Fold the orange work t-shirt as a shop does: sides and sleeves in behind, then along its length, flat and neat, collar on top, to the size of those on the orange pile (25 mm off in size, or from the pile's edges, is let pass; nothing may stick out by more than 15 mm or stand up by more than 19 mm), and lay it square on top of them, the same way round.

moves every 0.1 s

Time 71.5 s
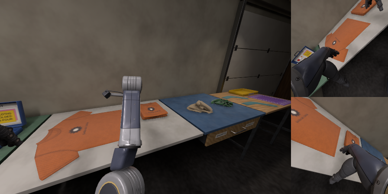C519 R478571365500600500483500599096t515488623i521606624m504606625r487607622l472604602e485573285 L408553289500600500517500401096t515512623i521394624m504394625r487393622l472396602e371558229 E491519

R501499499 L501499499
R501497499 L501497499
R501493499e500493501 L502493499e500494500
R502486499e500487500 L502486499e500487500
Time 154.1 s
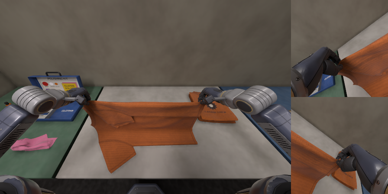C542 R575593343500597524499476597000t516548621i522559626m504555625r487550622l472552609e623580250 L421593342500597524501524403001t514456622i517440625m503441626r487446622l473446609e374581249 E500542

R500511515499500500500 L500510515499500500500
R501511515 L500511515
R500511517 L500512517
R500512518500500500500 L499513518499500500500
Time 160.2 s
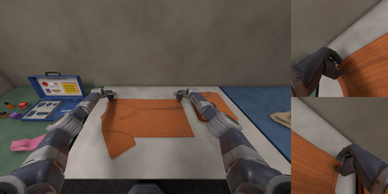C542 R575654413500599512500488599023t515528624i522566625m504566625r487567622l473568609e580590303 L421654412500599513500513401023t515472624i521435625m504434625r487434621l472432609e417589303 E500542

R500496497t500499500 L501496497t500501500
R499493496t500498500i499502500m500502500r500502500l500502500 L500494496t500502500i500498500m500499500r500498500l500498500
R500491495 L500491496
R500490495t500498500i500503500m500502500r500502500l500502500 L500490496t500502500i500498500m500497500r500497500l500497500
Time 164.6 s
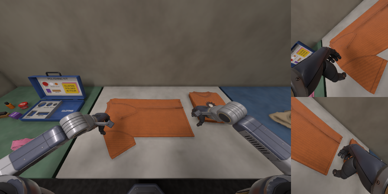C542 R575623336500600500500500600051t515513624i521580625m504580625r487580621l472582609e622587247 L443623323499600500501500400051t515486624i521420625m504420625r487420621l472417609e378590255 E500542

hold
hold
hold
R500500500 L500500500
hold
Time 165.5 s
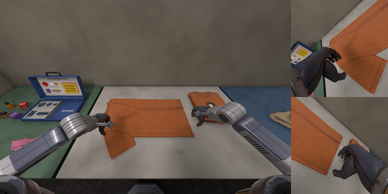C542 R575624336500600500500500600051t515514624i521580625m504580625r487580621l472582609e621587247 L443624322499600500501500400051t515486624i521420625m504420625r487420621l472417609e379591254 E500542

R500510497t500506500i500497500m500498500 L505510486i500501500m500501500
R500511498501499499500t500503500m500497500r500497500l500498500 L506512484i499500500m500501500l500502500
R501514498t501509499i500495500m500497499e498506494 L506515483t501494500i500503500m500502500r500501500e500506489
R502516497501500500500t500501500i500498500m500497500r500497500l500497500e498507492 L507516482t500498500m500503500r500502500l500502500
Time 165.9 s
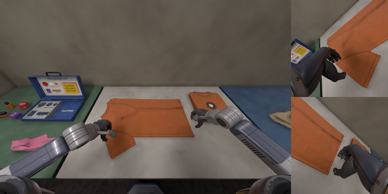C542 R576630335501600500499500600041t516520624i521576625m504577625r487578621l472580609e620590245 L446630315499600500501500400047t515483624i521422625m504421625r487421621l472419609e379594250 E500542

R502517497t500507500i500497500m500498500e497509492 L507517482501500500500t501491499i500505499
R500517497501500500500t499499500m500497500r500497500l500497500e496510492 L507518482t500500501i500502500m500502500r500502500l500502500
R501518497t500507499i500496500e495510492 L506519484t500494500i500503500m500502500
R501519498501500500500t500499500i500498500m500497500r500497500l500497500e495511492 L505520486501501499500t500502501i500499501m500501500r500502500l500502500
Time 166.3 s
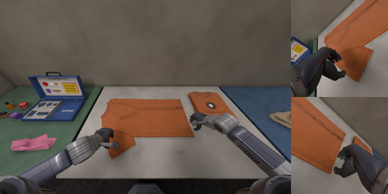C542 R576638335501600502499498600034t515524624i521573625m504574625r487575621l472577609e619594241 L449638309500600501500501400039t515479624i521425625m504424625r487423621l472421609e380597244 E500542

R501519499t500505500i500498500m500499500e495511493 L504520489i500500501m500501500
R500519499501500500500t500497501i500500501m500499500e495510494 L504519491t500503500
R500518499e495508495 L503518494i500501500
R501517499i500501500e496508496 L502517495
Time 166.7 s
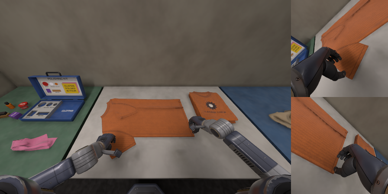C542 R576647335500600503499497600035t515522624i521572626m504573625r487573621l472575609e616598239 L451647305500600502500502400041t515481624i521425626m504425625r487424621l472422609e381599239 E500542

R500516499e496507497 L501516496
R500514499e496506498 L501515497
R500513499e496506498 L500513497
R500511499e497505498 L500511498
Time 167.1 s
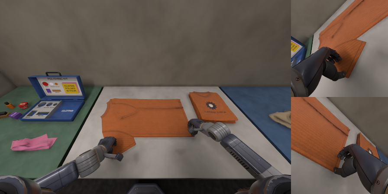C542 R576652335500600503499497600036t515522624i521573625m504573625r487573621l472575609e615601238 L451652305500600502500502400041t515482624i521425626m504425625r487424621l472422609e382600237 E500542

R500509499e498504499 L500509499
R500507499e498503499 L500507499
L500504499
hold
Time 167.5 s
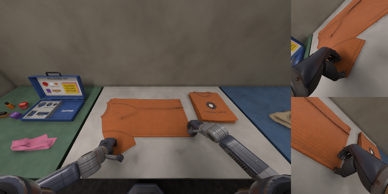C542 R577656335500600503499497600036t515522624i521573625m504573625r487573621l472575609e614603237 L451656304501600502500502400041t515482624i521425626m504425625r487424621l472422609e382601236 E500542

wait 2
R500500499 L500500499
R500501500 L500502499
R500502500 L499503499
L499503499
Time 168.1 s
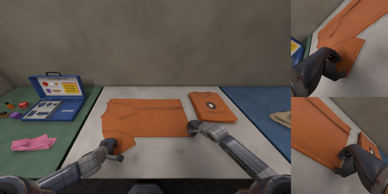C542 R577656335500600503499497600036t515522624i521573625m504573625r487573621l472575609e614603237 L451657304501600502500502400041t515482624i521425626m504425625r487424621l472422609e383601236 E500542

R500501499 L500503499
R500501499 L500503500
R500501499 L500503499
R500501499
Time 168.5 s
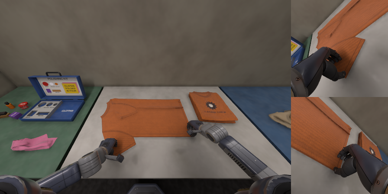C542 R577657335500600503499497600036t515522624i521573625m504573625r487573621l472575609e613603237 L451657305501600502500502400042t515482624i521425626m504425625r487424621l472422609e383601236 E500542

R499501499
R499501500
R500501500 Li500499499
hold
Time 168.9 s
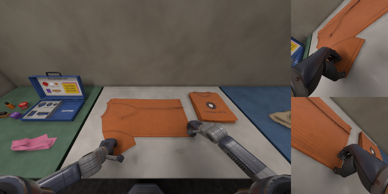C542 R577658335500600503499497600036t515521624i521573625m504573625r487573621l472575609e613603237 L451657305501600502500502400042t515482624i521425625m504425625r487424621l472422609e383601236 E500542

R500501499
hold
R500502499
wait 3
Li500500501
Rt499499500
Rt500504499i500498500m500499500r500494500l501494500 L499503500t501495500i500502500m500502500r500505500l500505500
R500502500t501513497i500494499m500497499 L499503501t502481496i500509498m500505499
R500502501t502525493i499488497m500494498 L499503502t503466490i500516497m500509498r500505500
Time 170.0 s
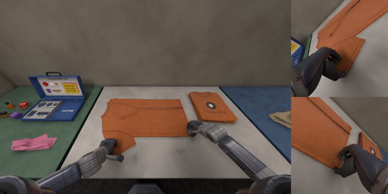C542 R577658335500600503499497600031t515525623i521571625m504572625r487569621l473571609e613603238 L451657305501600502500502400034t515477624i521427625m504426625r487428621l472426609e383601237 E500542

R500501502t504535486i499481494m500490497 L500502502t504461484i499521495m500512497r500504500l501503500
R500501501t504531486i499481494m500490497r500498500l500498500 L500501501t503473488i499517495m500511497r500505500l501505500
R499501500t502516493i500488497m500492499r500496500l500496500 L499502501t501491497i500511497m500508499r500507500l500507500
R499501500t501511495i500489497r500495500l500495500 L499502501t501499501i500508498m500503500r500506500l500507500
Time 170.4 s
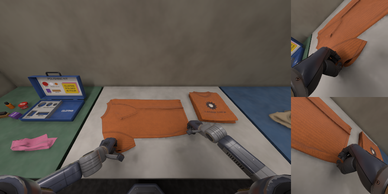C542 R577658336500600503499497600000t517547618i520562623m504563623r487566621l473568609e613604238 L451658306501600502500502400000t517450616i520437623m504439622r487434621l473432609e383601237 E500542

R500501501t501507498i500490498m500496500r500495500l500495500 L499502501t500505503i500506499m500501501r500505500l500505500
R500502502t500504499i500492498r500496500l500496500 L500503502t499507504i500504499m500500501r500504500l500504500
R500503502t499500501i500494499m500498500r500497500l500497500 L500503502t499509505i500502500m500499502r500503500l500503500
Rm500498500r500498500l500498500 L499503501t500502502i500502500m500500501r500503500
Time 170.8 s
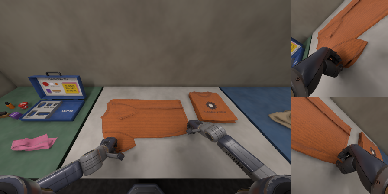C542 R577658337500600503499497600000t517546619i521561624m504562623r487561621l473563609e613604239 L451658307501600502500502400001t516456619i521440623m504440623r487439621l472437609e383602238 E500542

R500503501t499500501i500496499 L499503501t500500501l500502500
R500503501t501508497i500492498m500497499r500499500l500499500 L499503502t501491497i500505499m500502500r500502500
R500503501t501511495i500491497m500496499r500499500l500499500 L500503502t501487495i500507499m500503500l500502500
R500503501t502521489i499486495m501493498l500499500 Lt503477488i499513495m500506498
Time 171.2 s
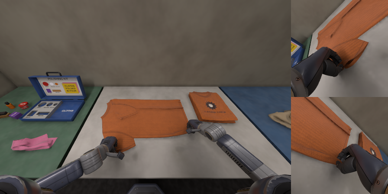C542 R577658338500600503499497600001t517544620i521559624m504560623r487559621l473561609e613604240 L451658308501600503500503400000t516457621i521443623m504443623r487442621l472440609e383602239 E500542

Rt503527485i499482493m501491497r500499500l500499500 Lt504472484i499516494m500507498r500502500l500502500
Rt504527484i499481492r500498500l500499500 L499503500t504471483i499517493m500507497
R500503500t504528484m500491497l500498500 Lt505470483i500518493m501507498r500502500l500502500
Ri501479491r500498500l500498500 Lt505470482i500519492r500502500
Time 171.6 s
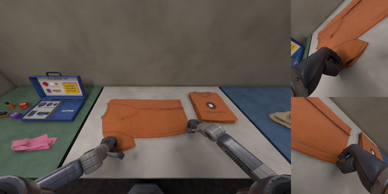C542 R576658338500600503499497600000t516545620i518560624m504559624r487557621l472559609e613604240 L451658308501600503500503400000t516455621i521442624m504445623r487444622l472442609e383602239 E500542

Rt505528483m500491496 Lt505470482i499520492m501507497r500502500l500502500
Rt504529483m501490496r500498500l500498500 Lm500509496r500503500l500502500
Ri492481492r500498500l500498500 Lt504472483
Ri490484493m500491496 Li492517493l501502500
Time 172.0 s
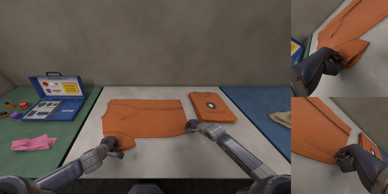C542 R577658338500600503499497600000t518550618i529556624m505557624r487555621l472557609e613604240 L451658308501600503500503400000t517452620i528445624m504445624r487447622l472444609e383602238 E500542

Ri490483493r500498500l500499500
Ri493481492l500499500 Lt504472483m501510496r500501500
Rt506523486i498478490 Li493519492l500501500
Ri500477490 Li494519491r500501500
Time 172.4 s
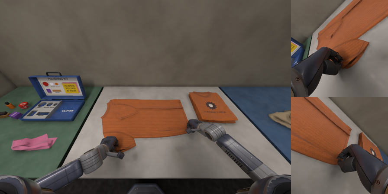C542 R576658338500600504499496600000t514551618i520559625m502557624r487553621l472555609e613604240 L451658308501600503500503400000t516451620i526445625m503445624r487448622l473446609e383602239 E500542

Lt505471482i493520491m501511495r500501500l500501500
Rl500499500 Li495521490r500501500l500501500
Rt507524485m503490496
Lr500501500
hold
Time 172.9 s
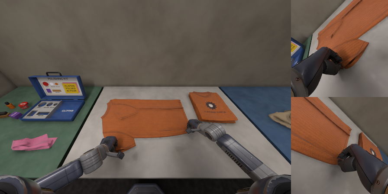C542 R576658338500600504499496600000t513552619i519559625m503557624r487553621l472554609e613604240 L451657308501600503500503400000t513451620i522444625m503444625r487449622l472447609e383602239 E500542

Ri500476489m502489496r500499500
R501503499 L499503500
R501501499 L500500500
R500500500l500499500 L500497500
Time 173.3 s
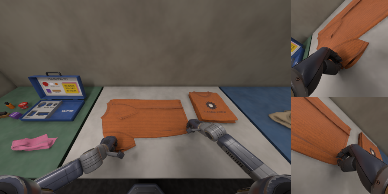C542 R577658338500600503499497600000t516552619i524559626m503557625r487552621l472554609e613604240 L451657308501600502500502400000t513451620i522444625m503444625r487449622l472447609e383602239 E500542

R499499500i495476489 L500493500
R499497499m501488494 L500490500
R500495499t505525484 L500489500
R500494499r500499500 L499488501
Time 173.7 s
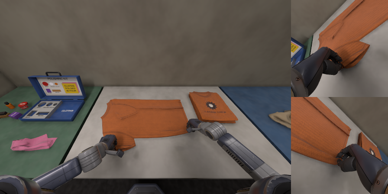C542 R577656338500600503499497600000t516552619i524559626m502556625r487552621l472553609e613603240 L451653308501600502500502400000t513451620i522443625m503444625r487449622l472447609e383601239 E500542

R500494500m502489495 L500486501
R500494500 L500485502
R500493501 L500484503
R500492501 L500483504
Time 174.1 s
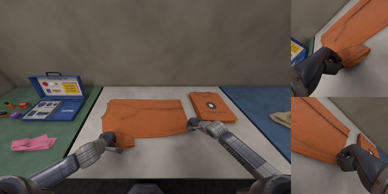C542 R577654338500600503499497600000t516552619i524559626m503556625r487551621l472553609e614602241 L451647309500600502500502400000t513451620i522443625m503444625r487449622l472447609e382601241 E500542

R500492501 L500481506
R500492502m501488494 L500479509
R500491503i495475489 L500479511
R500491504 L499479512
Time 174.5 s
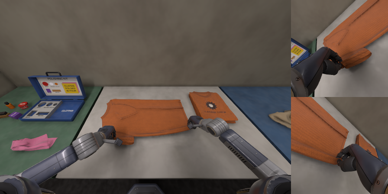C542 R577650339500600503499497600000t515552619i524559626m502556625r487551621l472553609e615601242 L451639313501600502500502400000t513451620i522443625m503444625r487449622l472447609e383601247 E500542

R499491504l500499500 L499479513
R500492504t506526483r500499500 L500480516
R500492505i497474488 L500481518
R500492506 L500482520
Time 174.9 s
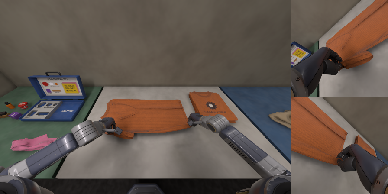C542 R577647341500600503499497600000t515552619i522559626m502556625r487550621l472552609e616599245 L451630320500600502500502400000t513451620i522443625m503444625r487449622l472447609e383599256 E500542

R500493506 L500483521
R500494506 L500483522e502489524
R500494507 L500484524e502488524
R500494508 L500487526501500500500e504490522
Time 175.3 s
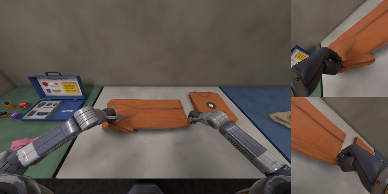C542 R577644345500600503499497600000t515552619i522559626m502556625r487550621l472552609e616598249 L451622332500600502500502400000t513451620i522443625m503444625r487449622l472447609e384595267 E500542

R499495508 L500489527e505491520
R500496508 L500491527e505491519
R500498508 L500494527e507493518
R500498508 L499496528e508494517
